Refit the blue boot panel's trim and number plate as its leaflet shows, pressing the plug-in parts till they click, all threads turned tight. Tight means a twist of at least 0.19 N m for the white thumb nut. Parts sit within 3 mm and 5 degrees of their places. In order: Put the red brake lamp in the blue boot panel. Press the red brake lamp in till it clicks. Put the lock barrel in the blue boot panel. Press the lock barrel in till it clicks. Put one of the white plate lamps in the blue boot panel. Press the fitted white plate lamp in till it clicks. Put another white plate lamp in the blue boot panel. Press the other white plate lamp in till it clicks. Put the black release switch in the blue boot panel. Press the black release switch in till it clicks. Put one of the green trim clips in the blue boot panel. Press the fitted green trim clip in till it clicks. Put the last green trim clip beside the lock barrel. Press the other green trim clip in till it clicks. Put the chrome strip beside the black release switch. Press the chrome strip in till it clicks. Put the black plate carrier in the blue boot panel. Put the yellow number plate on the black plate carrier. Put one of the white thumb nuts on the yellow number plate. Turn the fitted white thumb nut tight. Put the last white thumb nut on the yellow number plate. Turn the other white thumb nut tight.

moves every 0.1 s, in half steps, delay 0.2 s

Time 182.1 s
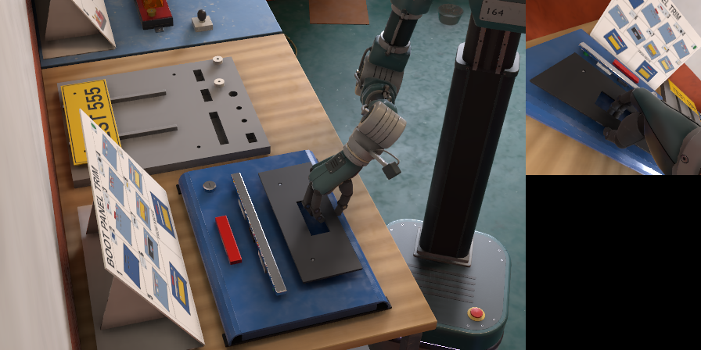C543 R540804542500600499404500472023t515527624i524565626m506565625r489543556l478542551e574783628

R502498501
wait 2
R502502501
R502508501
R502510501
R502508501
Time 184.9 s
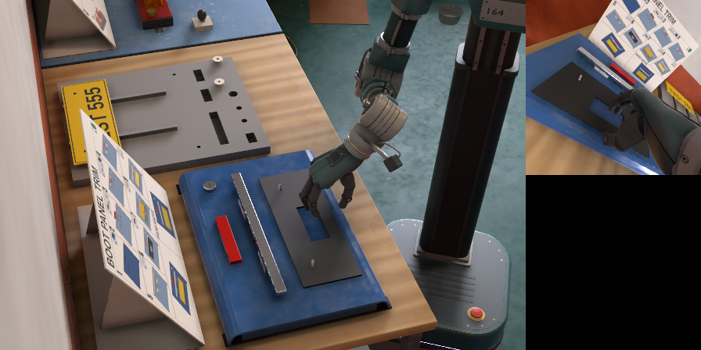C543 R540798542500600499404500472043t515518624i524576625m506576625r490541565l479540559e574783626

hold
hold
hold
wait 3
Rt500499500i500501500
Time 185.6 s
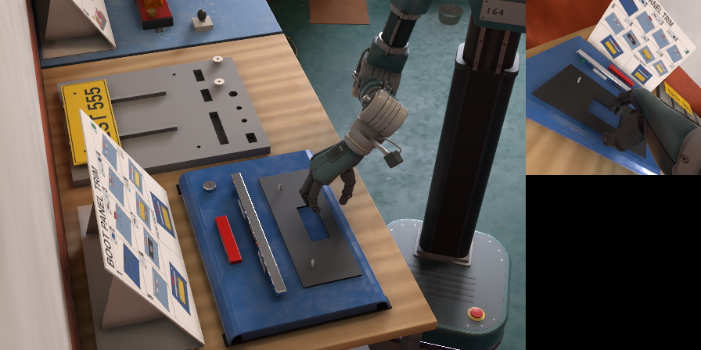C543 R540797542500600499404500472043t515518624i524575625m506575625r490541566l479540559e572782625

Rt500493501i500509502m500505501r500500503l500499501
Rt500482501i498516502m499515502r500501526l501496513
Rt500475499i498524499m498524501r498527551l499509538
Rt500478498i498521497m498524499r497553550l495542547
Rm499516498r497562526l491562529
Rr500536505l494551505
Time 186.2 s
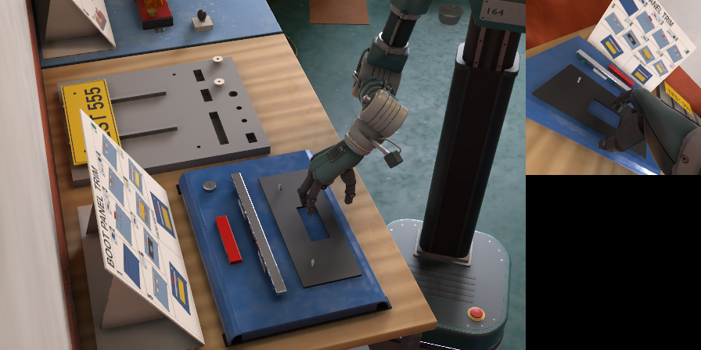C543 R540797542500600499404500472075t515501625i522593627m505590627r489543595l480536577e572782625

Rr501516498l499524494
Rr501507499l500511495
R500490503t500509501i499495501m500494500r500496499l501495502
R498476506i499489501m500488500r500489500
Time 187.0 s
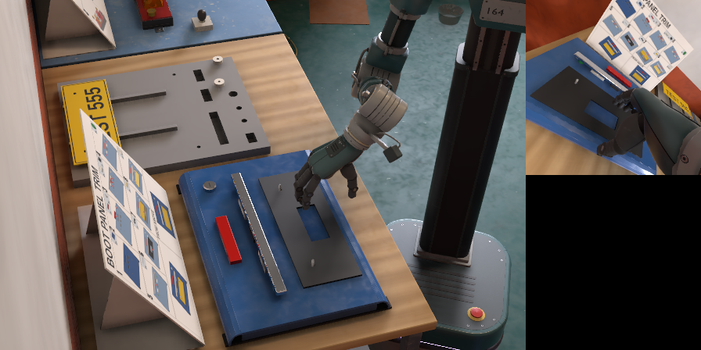C543 R539793543500600499404500472083t515497624i521595626m504595625r488594622l473592608e571782625

R427494581t500502500i500498500
R425498584t500506500i500498500e474482580
R422498584500500500500t500498500
R421500586t500498500
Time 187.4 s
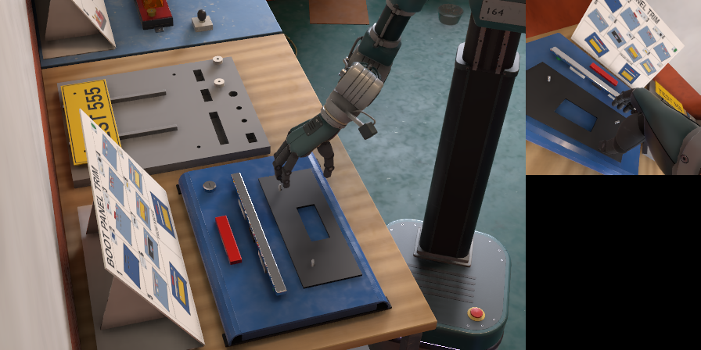C543 R527790556500600499404500472073t515504625i521592626m504593625r488592622l473591608e567780635

R422500587
R424500585
R424498585
R422498584
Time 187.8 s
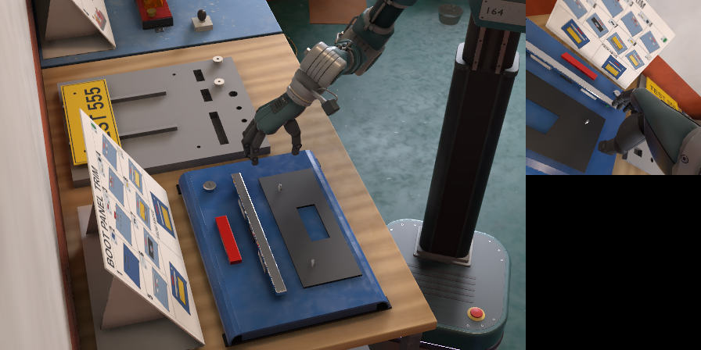C543 R509790575501600499404501472075t515502625i521592626m504592625r488592622l473591608e563775654

R422498584501502498500
R424500585e486472547
R424500585
R424500585
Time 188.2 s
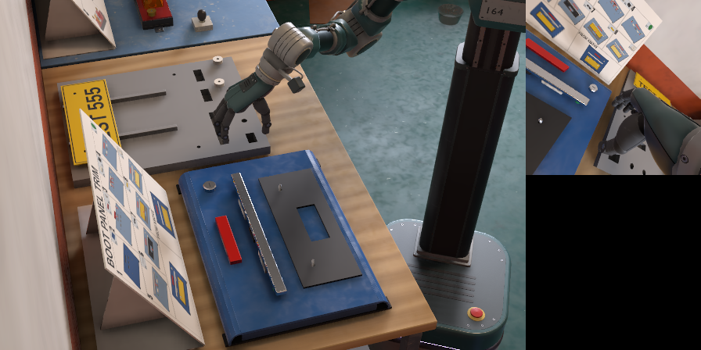C543 R493789592502600499404502472075t515502625i521592626m504592625r488592622l473591608e562770664

R421496581
R418492576
R413480563
R407466546501500498500
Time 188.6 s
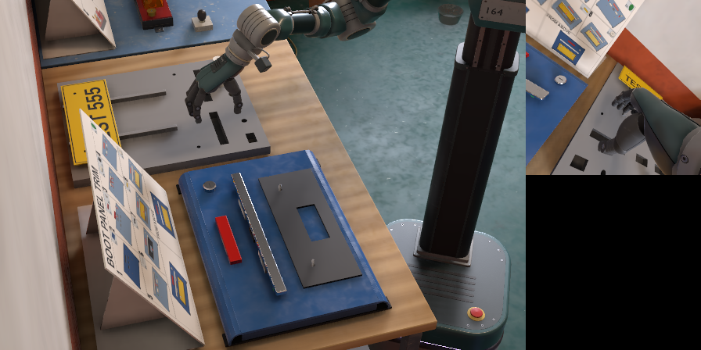C543 R479789607502600500404502472075t515502625i521592626m504592625r488592622l473591608e560766669

R404452527
R403444514
R404438507
R405436505
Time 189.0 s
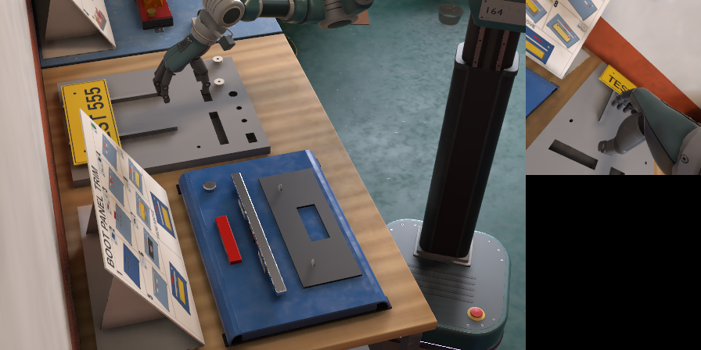C543 R461784617504600500404504472075t515502625i521592626m504592625r488592622l473591608e548759669

R405436505
R407438506
R408438505
R408440505502500501500
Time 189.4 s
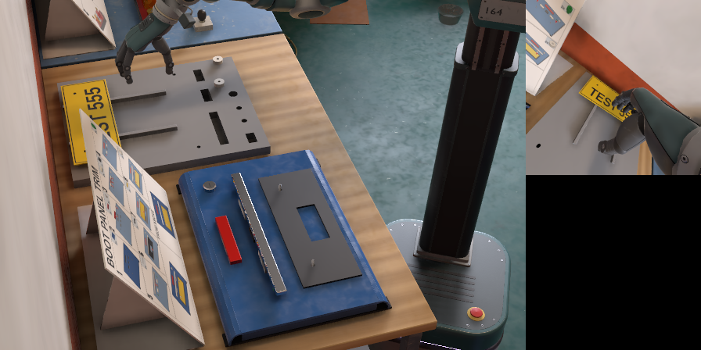C543 R441771619504600500404504472075t515502625i521592626m504592625r488592622l473591608e532748663

R413444504e434404458
R426450503
R443460503
R458470504
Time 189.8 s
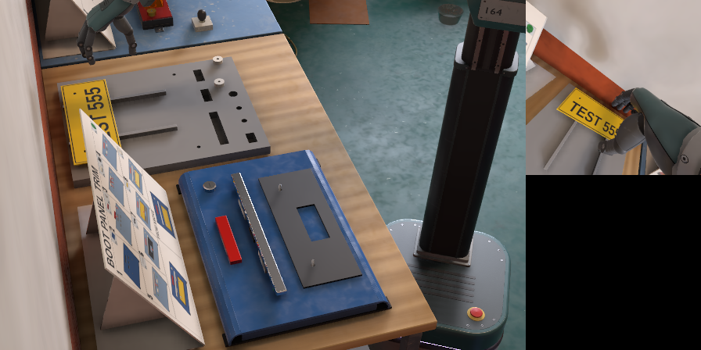C543 R422760620504600501404504472075t515502625i521592626m504592625r488592622l473591608e518732655

R475480504
hold
R503496502
hold
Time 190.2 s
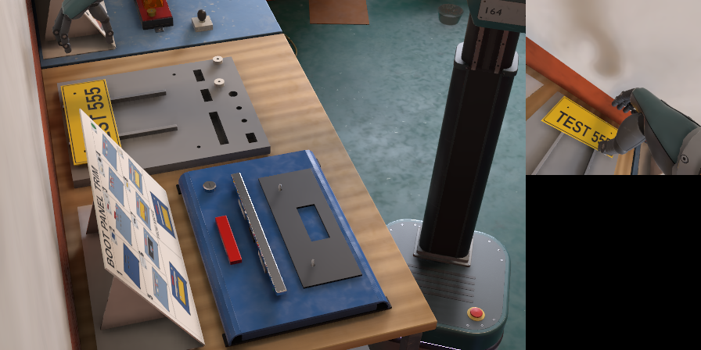C543 R411753621504600501404504472075t515502625i521592626m504592625r488592622l473591608e512719649

hold
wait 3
R510498500
R512498501
hold
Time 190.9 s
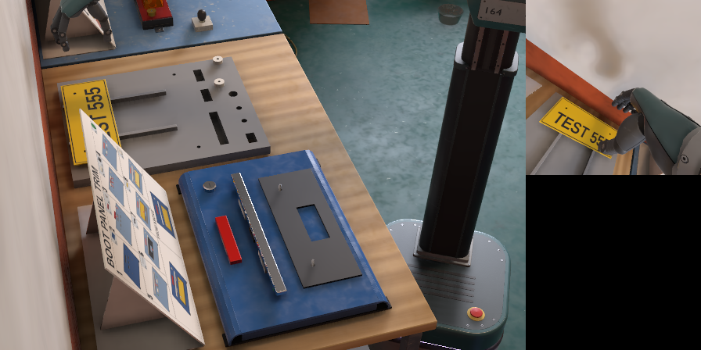C543 R411753621503600501404504472075t515502625i521592626m504592625r488592622l473591608e512718649

hold
hold
R506500499
R506506499e498502496
R507518500e498514496
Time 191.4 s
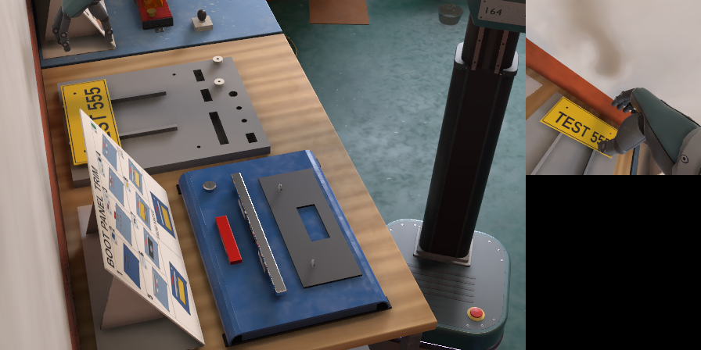C543 R411753621503600501404504472075t515502625i521592626m504592625r488592622l473591608e512719649

R506530502e498526496
R506540502e498536496
R506552502e498544496
R506552502e498544496
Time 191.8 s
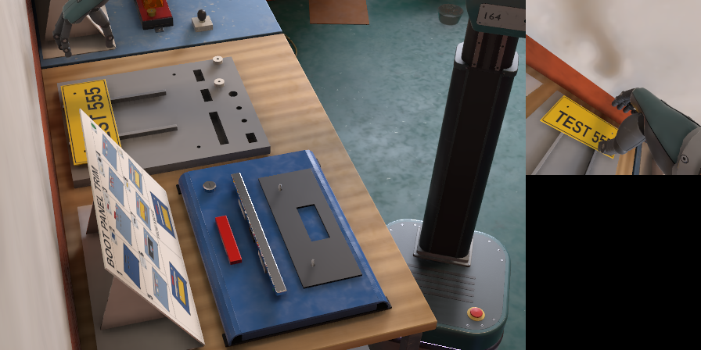C543 R411759621503600501404504472075t515502625i521592626m504592625r488592622l473591608e512725649

R506550502e498542496
R507542500e498538496
R507538500e498534496
R506534499e498532496
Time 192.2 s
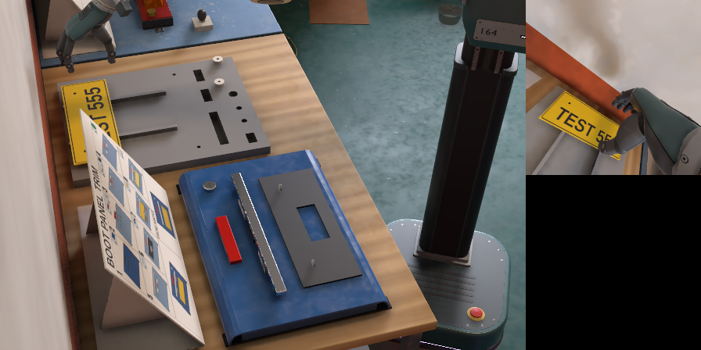C543 R411768621503600501404504472075t515502625i521592626m504592625r488592622l473591608e512732649

R504540501e498536496
R506542502e498540496
R506542502e498540496
R507540500e498540496
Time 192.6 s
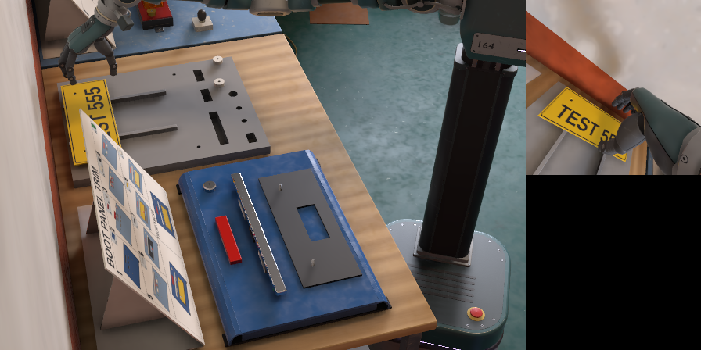C543 R411776621503600501404503472075t515502625i521592626m504592625r488592622l473591608e512740649

R504540501e498538496
R504542501e498540496
R504546501e498544496
R507546500e498546496
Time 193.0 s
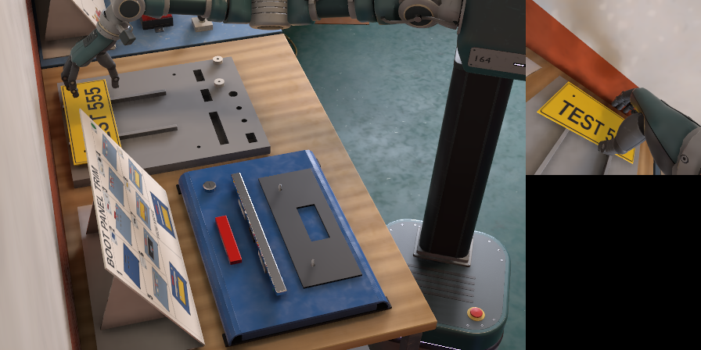C543 R411785621503600501404503472075t515502625i521592626m504592625r488592622l473591608e512749649

R507546500e498544496
R506540502e498540496
R504532501e498534496
R504518501e495524496
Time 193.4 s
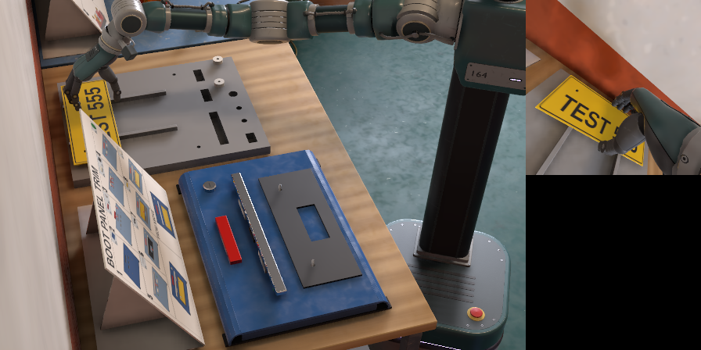C543 R412796621503600501404504472075t515502625i521592626m504592625r488592622l473591608e512761649

Re498508496
hold
hold
hold
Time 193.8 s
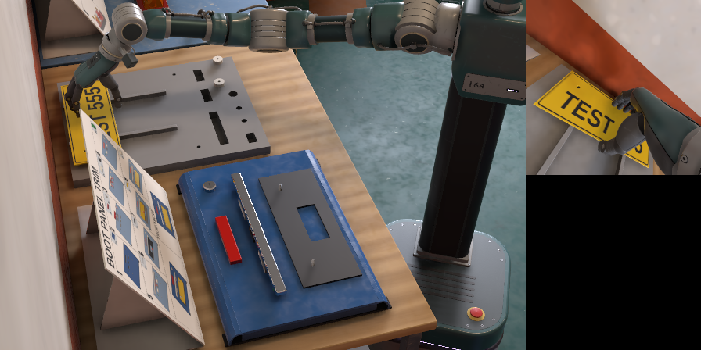C543 R411798621503600501404504472075t515502625i521592626m504592625r488592622l473591608e512764649

hold
R504506501
R504512501
R504514501
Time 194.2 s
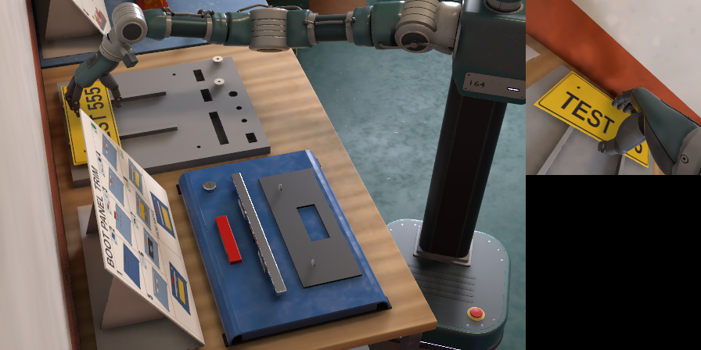C543 R411798621503600501404504472075t515502625i521592626m504592625r488592622l473591608e512764649

R504510501
hold
hold
hold
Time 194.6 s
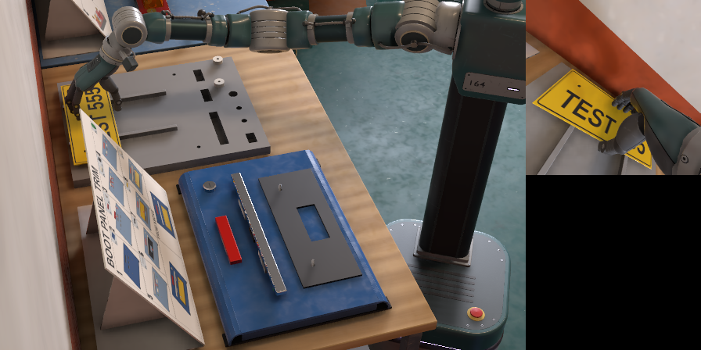C543 R411801621503600501404504472075t515502625i521592626m504592625r488592622l473591608e512765649

hold
R506500502
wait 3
Ri500504500m500514499r500510500
Ri501517496m500518498r499517497
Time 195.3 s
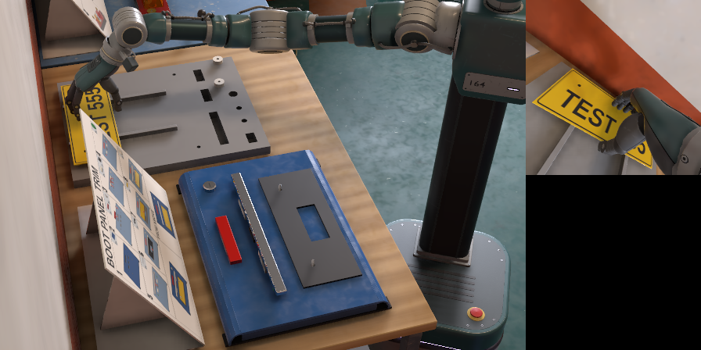C543 R411801621503600501404504472075t515502625i521592626m504592625r488592622l473591608e512765649

Ri502517496m500518498r498517496
Ri502517495m500518496r498517494
Ri502516493m500516495r498517493
Ri502515492m500513495r499515493
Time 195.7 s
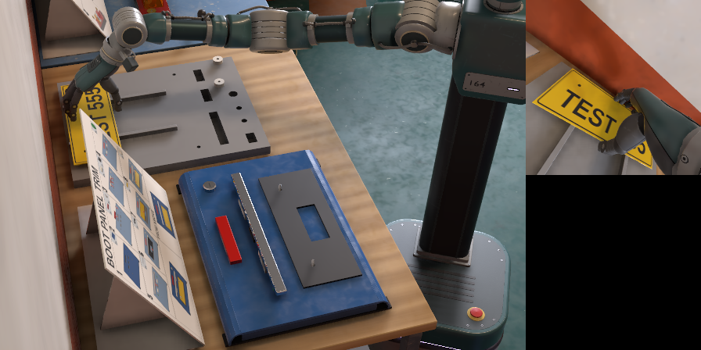C543 R411801621503600501404504472093t515502625i522608622m504612623r486610619l473592608e512765649

Ri501512493m500509497r499511494
Ri501512492m500506499r499508496
Ri501509493m500505499r499506497
Ri501506495m500506498r500505497
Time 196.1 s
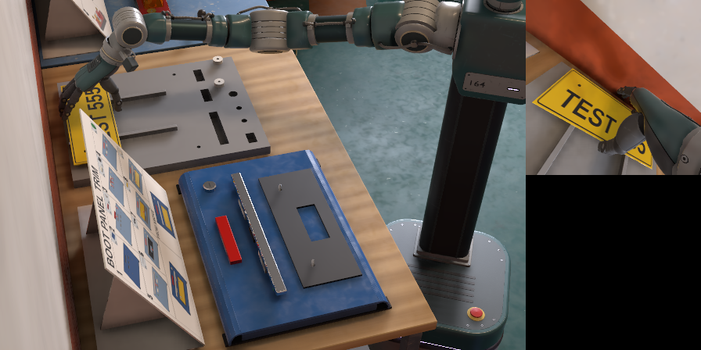C543 R411801621503600501404504472096t515502625i524629612m504630618r484630610l473592608e512765649

Ri501506495m500506498r500504497
Ri501506495m500505498
hold
R504504501
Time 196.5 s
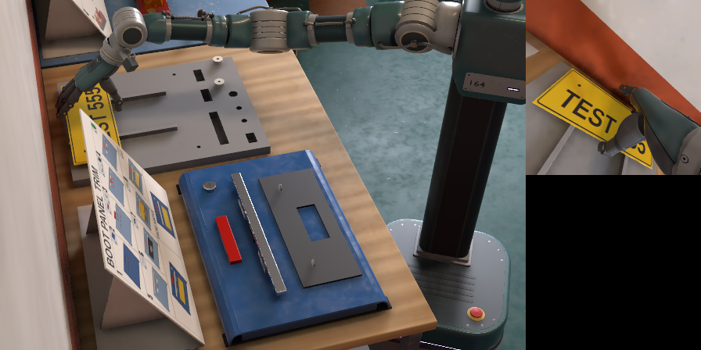C543 R411801621503600501404504472096t515502625i526636605m504637616r484635606l473592608e512765649

R504512505
R504524505
R504532505
R504534501
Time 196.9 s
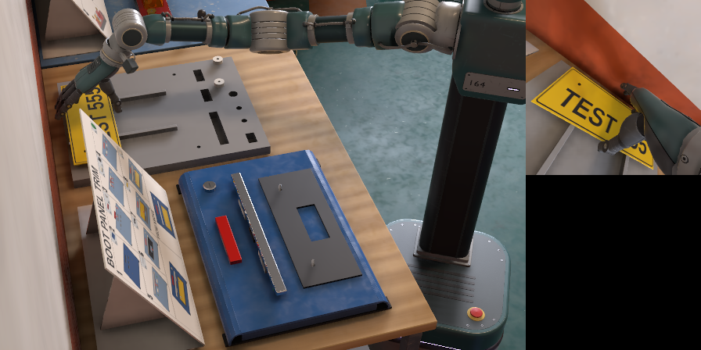C543 R411803622503600501404504472096t515502625i526638603m504638615r484636606l473592608e512765649

R504526501
R507516500
R506506502
hold
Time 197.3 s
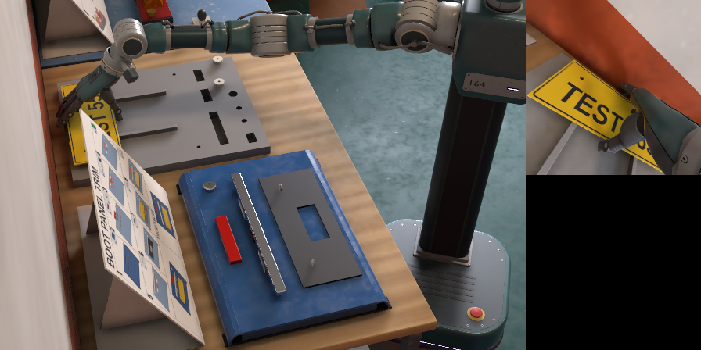C543 R411809622504600501404504472096t515502625i526638603m504638615r484636606l473592608e513767648

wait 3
Ri499495505m500494504r501495504
Ri498497503m500493505r502494505
Ri497495505m499493504r501494505
Ri499494505m499493504r499494504
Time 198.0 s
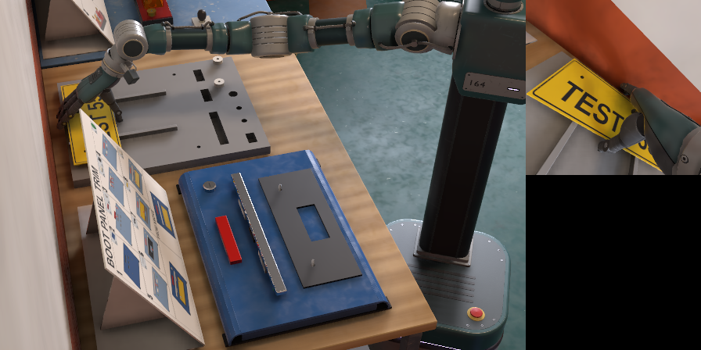C543 R411809622503600501404503472096t515502625i525636606m504635617r485633608l473593608e513768648

Ri500494505m499493504r499493504
Ri500494505m499493504r500493504
Ri500494504m499493503r500493504
Ri500494504m499493503r500493504
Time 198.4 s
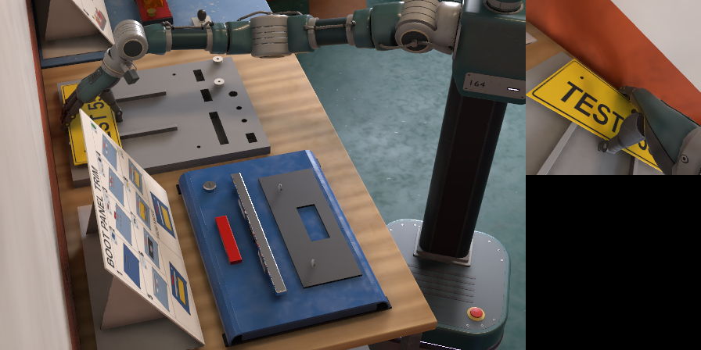C543 R411809622503600501404503472096t515502625i524630611m503628621r484626613l473593608e513768648

Ri500494504m499493503r500493503
Ri499494504m500493503r500493503
Ri499494504r501493503
Rt500504500i500496502r502493503
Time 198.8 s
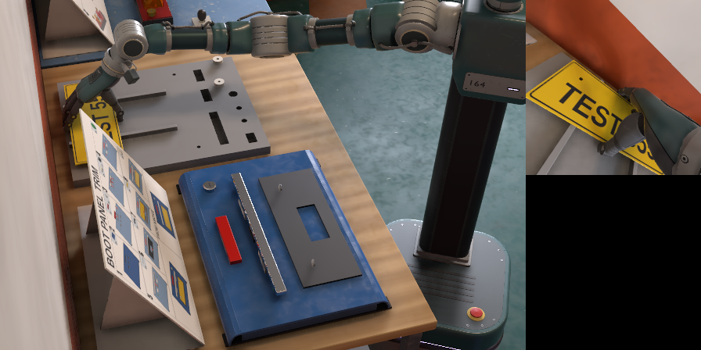C543 R411809622503600501404503472096t515499624i523623616m502624623r484620616l473593608e513768648

Rr502493503
hold
R509500501
R509498501
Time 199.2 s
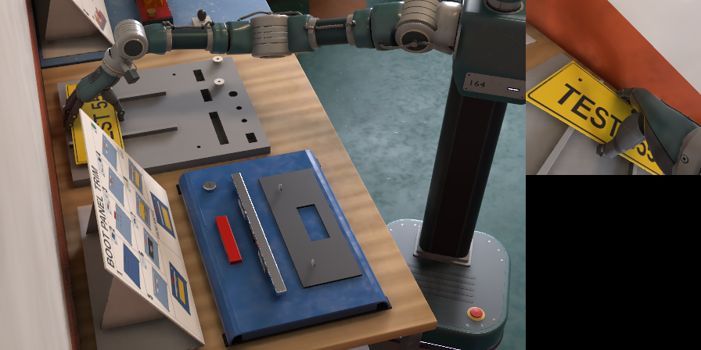C543 R410809622502600501404502472096t516497624i523620617m503622624r485617618l473593608e513768648

R507496500
R507494500
R507488500
R506484502
R504478501m500496502
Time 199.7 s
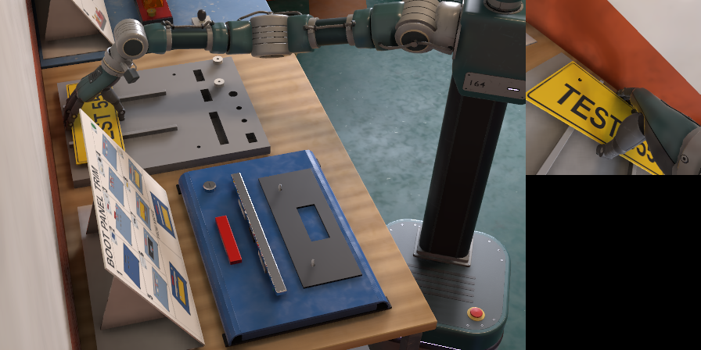C543 R411809622503600501404503472096t516497624i523620617m503620625r485616618l473593608e513768649

R504476501
R506476499
R507478500m500497501
R506482502m500496501
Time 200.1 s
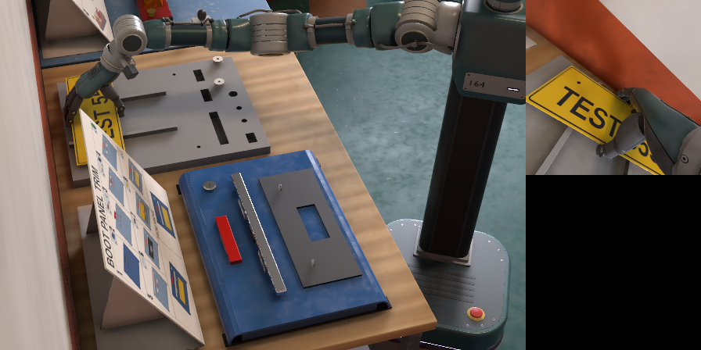C543 R411805622504600501404504472096t516497623i523619618m503618626r485616618l473593608e512766649

R506486502m500495502
R504490501
Rt499507501
Rm500497501
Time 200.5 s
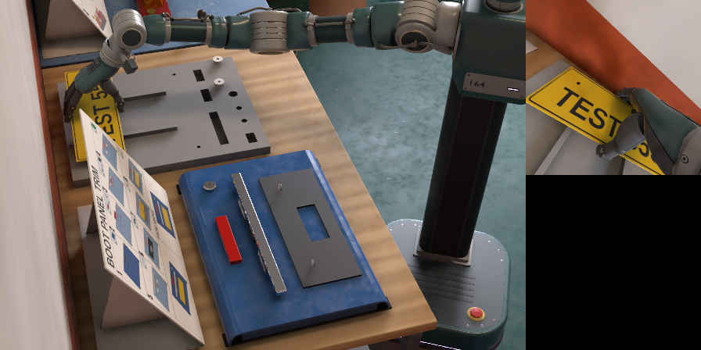C543 R411802622503600501404504472096t516496623i523618618m502617627r485616618l473593608e512765649

hold
hold
hold
hold
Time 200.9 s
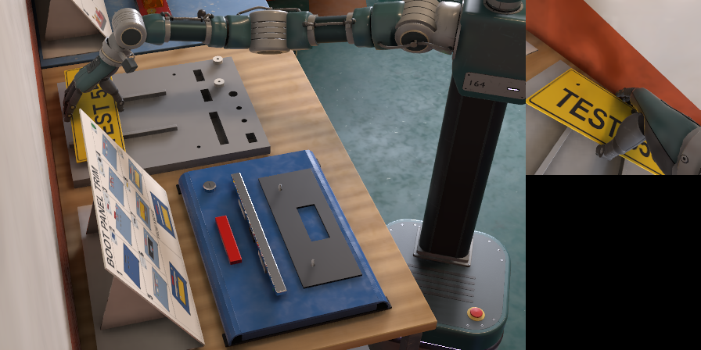C543 R411802622503600501404504472096t516496623i523618618m502617627r485616618l473593608e512765649

R507504500
R507510500
R506516502
R504514501
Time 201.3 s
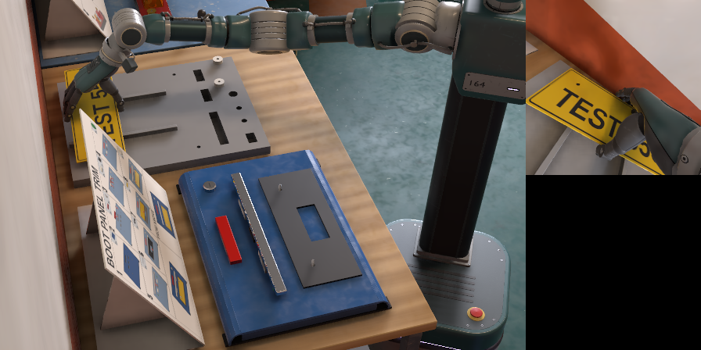C543 R411803622503600501404504472096t516496623i523618618m502617627r485616618l473593608e512766649

R506514502
R507514500
R507514500
R504514501
